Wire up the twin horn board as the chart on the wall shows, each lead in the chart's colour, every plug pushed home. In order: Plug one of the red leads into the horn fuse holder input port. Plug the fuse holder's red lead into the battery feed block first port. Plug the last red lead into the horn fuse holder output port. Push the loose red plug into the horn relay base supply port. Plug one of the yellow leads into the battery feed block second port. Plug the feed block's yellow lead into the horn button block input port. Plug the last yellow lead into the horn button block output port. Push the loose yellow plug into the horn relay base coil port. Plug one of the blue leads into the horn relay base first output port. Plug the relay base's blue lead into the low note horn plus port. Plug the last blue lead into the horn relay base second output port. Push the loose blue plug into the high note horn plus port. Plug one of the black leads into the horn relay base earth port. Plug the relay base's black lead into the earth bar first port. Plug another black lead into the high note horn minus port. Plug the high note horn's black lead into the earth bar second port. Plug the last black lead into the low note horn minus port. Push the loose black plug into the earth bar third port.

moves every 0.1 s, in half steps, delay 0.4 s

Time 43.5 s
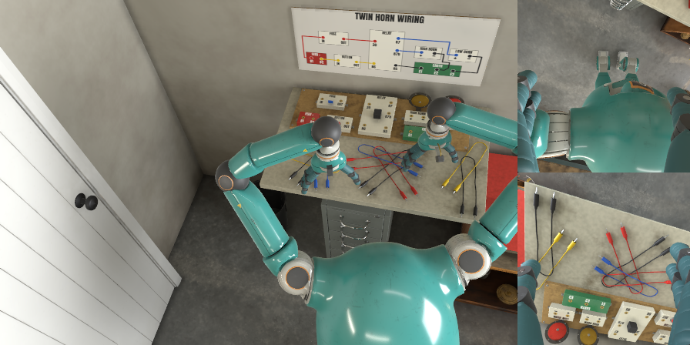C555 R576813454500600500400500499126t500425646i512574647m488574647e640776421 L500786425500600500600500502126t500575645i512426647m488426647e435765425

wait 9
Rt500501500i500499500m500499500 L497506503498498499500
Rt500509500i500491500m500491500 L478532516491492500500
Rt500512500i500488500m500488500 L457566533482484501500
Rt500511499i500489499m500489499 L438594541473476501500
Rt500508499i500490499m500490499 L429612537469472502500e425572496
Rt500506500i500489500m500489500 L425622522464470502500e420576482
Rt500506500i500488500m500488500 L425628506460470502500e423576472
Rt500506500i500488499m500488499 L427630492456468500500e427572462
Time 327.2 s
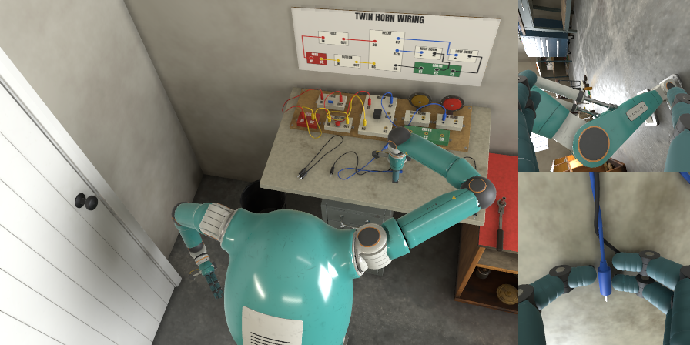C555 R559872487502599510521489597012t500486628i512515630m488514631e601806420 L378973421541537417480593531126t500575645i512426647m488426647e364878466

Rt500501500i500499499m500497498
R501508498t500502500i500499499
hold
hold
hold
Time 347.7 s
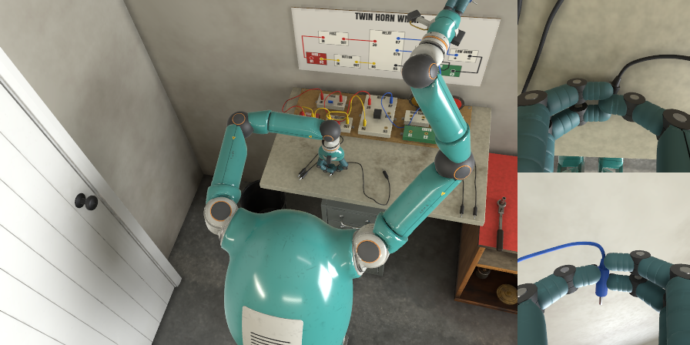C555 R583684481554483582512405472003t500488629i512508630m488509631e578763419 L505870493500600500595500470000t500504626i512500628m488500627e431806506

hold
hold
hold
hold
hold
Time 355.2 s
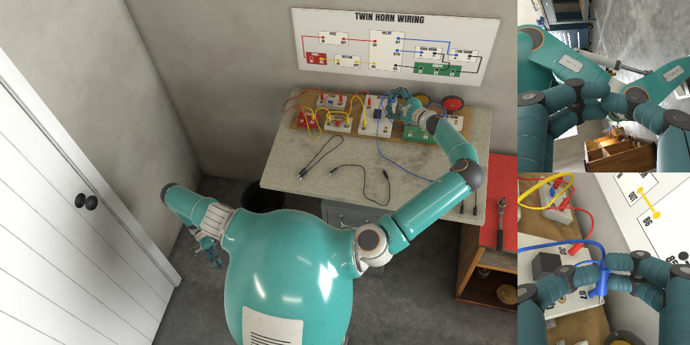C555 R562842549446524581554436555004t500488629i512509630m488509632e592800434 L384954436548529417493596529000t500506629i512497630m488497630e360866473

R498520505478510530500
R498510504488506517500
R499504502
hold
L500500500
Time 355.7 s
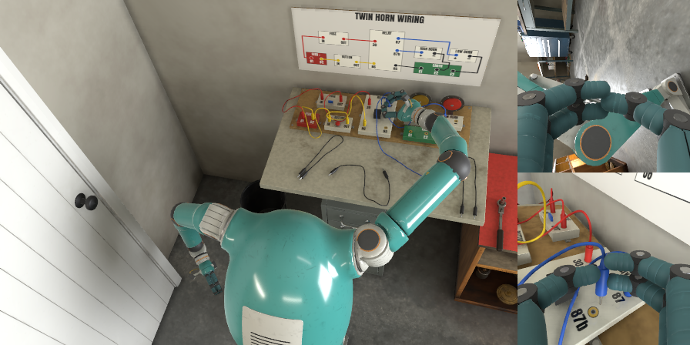C555 R561849553442525577577486562004t500488629i512509630m488509632e588802441 L378973421541537417480593531000t500506629i512497630m488497630e363878465

hold
hold
hold
hold
hold
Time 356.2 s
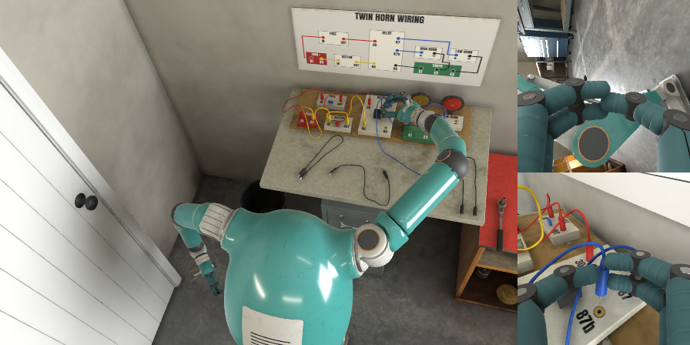C555 R561850554442525577578492561004t500488629i512509630m488509632e588803442 L378973422541537417480593531000t500506629i512497630m488497630e363878465

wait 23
R502508496
R502516495498502499500t500506497i500496498m500492495
R502518496t500505498i500497498
R497512501m500493496
R497512503
R498512504
R503508497m500494497
R505508493t500505498
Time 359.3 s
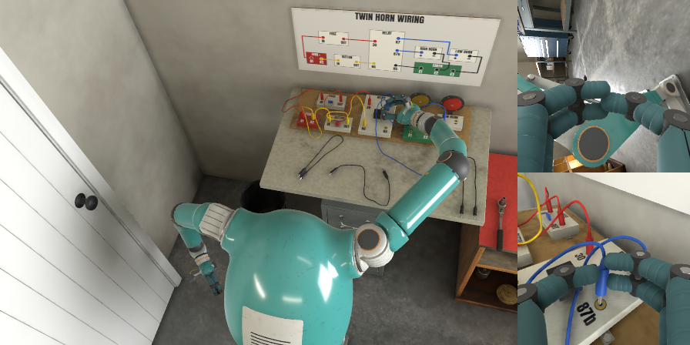C555 R561853553443526578579492561004t500488629i512509630m488509632e588804441 L378973422541537417480593531000t500506629i512497630m488497630e363878465

R507506490t500504498
R507506490
R509506489
R510506487i500497499
R510506487
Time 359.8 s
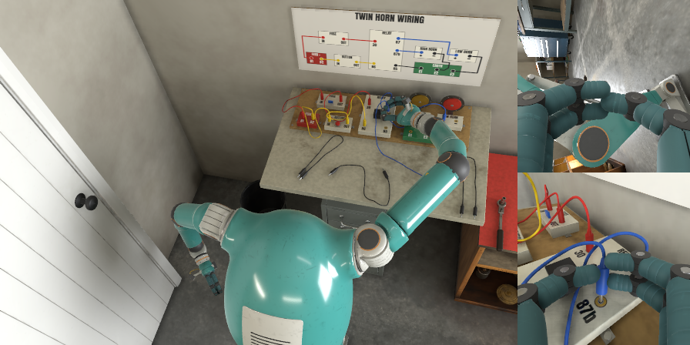C555 R561854553443526578579492561004t500488630i512509630m488510633e589804441 L378973422541537417480593531000t500506629i512497630m488497630e363878465

R509504489
hold
hold
hold
hold
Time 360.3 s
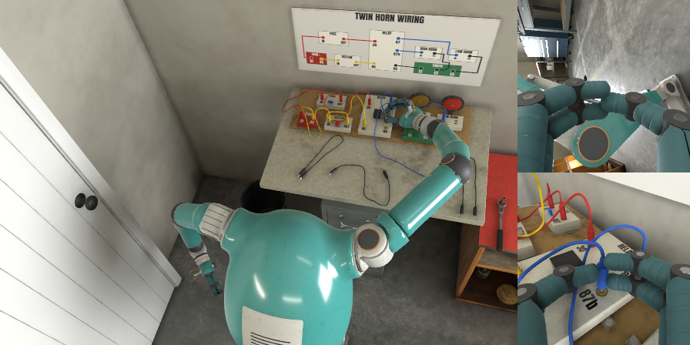C555 R563854550443526578579492561004t500487630i512508630m488509632e590804439 L378973422541537417480593531000t500506629i512497630m488497630e363878465

R503510499497500501500t500507496i500496499m500493496
R502516501497500503500t500512492i500493496m500489493
R502520501t500517488i500489493m500485490
R502518501i500488493m500484490
R502524501496500498500
R502528501
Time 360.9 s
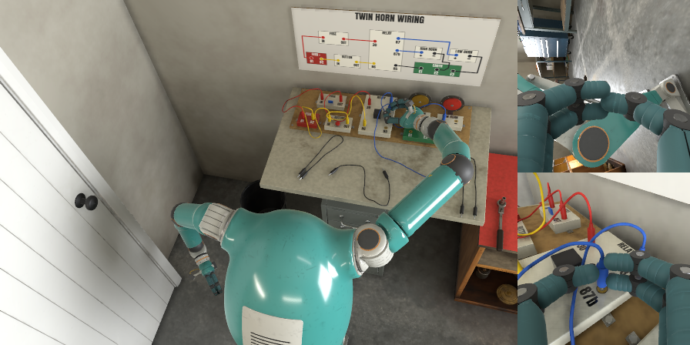C555 R563855550442526578579493561004t500487631i512508630m488509632e590805439 L378973422541537417480593531000t500506629i512497630m488497630e363878465

R503532499t500517488
R503532499497500497500
hold
R503530499
R503518499496500498500
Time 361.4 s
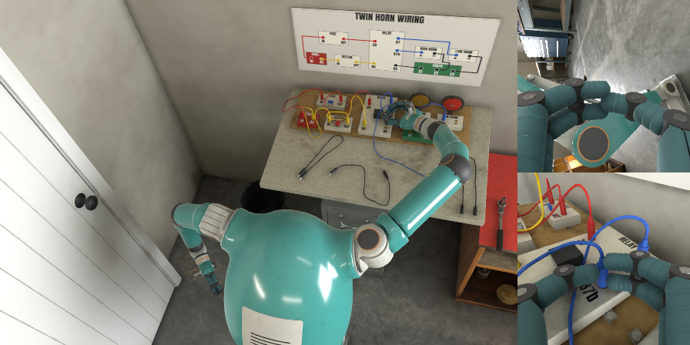C555 R563857550442526577579494561004t500487630i512508630m488509632e590806440 L378973422541537417480593531000t500506629i512497630m488497630e363878465

R503506499498500499500
R503504499500500500500
hold
hold
hold
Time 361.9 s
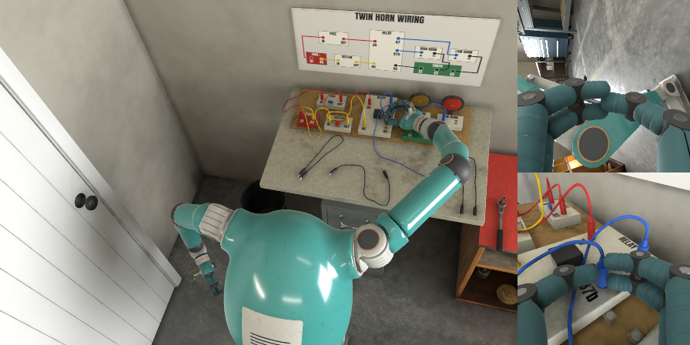C555 R563857550442527577579494561004t500487630i512508630m488509632e590805440 L378973421541537417480593531000t500506629i512497630m488497630e363878465

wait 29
Rt500512491i500493495m500489492
Rt500502497i500502499m500500496
R502502501t500495500i500509501m500507498
Rt500493500i500510501m500509498
Rt500493500i500509501m500508500
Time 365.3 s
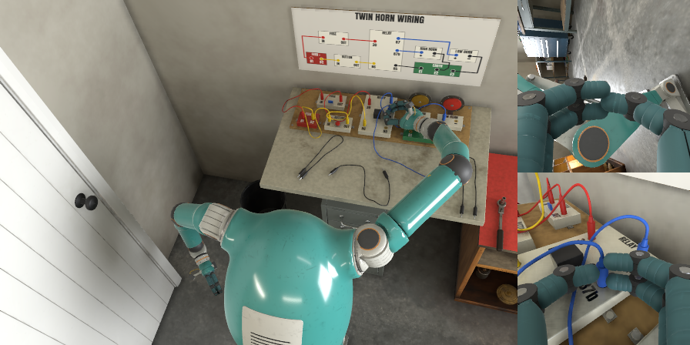C555 R563857550442526577579494561004t500487631i512508630m488509633e590806440 L378973422541537417480593531000t500506629i512497630m488497630e363878465

Rt500497499i500504500m500504500
R498500499i500501500
Rt500501500i500499500
R500500500
Rm500499500
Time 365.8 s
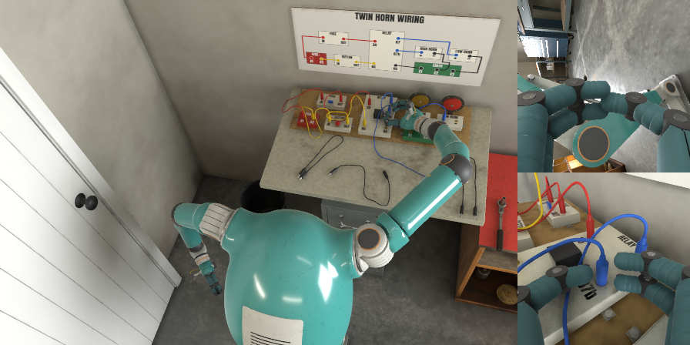C555 R563857550442527577579494561020t500481629i512518630m488518630e590806440 L378973422541537417480593531000t500506629i512497630m488497630e363878465

hold
R500498500
R502492496
R506484492
R511474485
R516466479500502500500
R519466467499508497500
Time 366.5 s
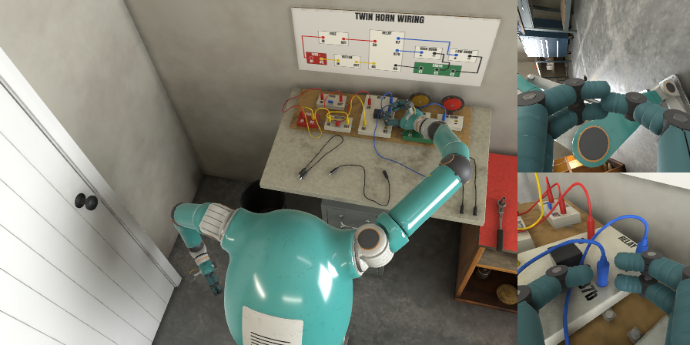C555 R563857550442526577579494561018t500482629i512517630m488517630e590805439 L378973422541537417480593531000t500506629i512497630m488497630e363878465

R516472459498516490500
R513480455494528484500
R509484456491536481500
R508488453487540479500
R509492449484540478500
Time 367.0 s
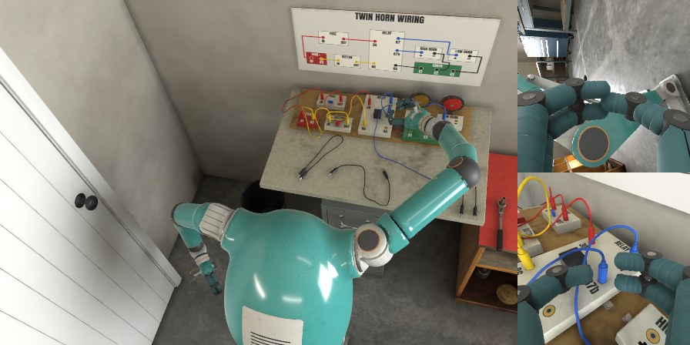C555 R568849543448529580582492556018t500482629i512517630m488517630e595798429 L378973422541537417480593531000t500506629i512497630m488497630e363878465

R513496447479538478500
R514494443478538480500
R515494437473534482500 L500500500
R519498427467532486500
R524504421461524489500
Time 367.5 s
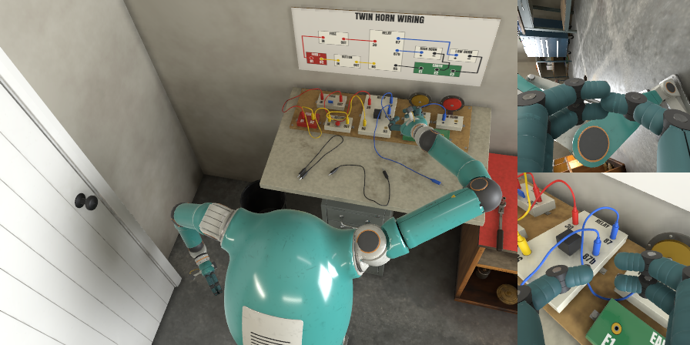C555 R571847530485546587594480527018t500482629i512517630m488517630e601797410 L378973422541537417480593531000t500506629i512497630m488497630e363878465

R525508417458516492500
R528512416453504497500
R531516415450494500500
R530518421452482501500
R526520431455474502500
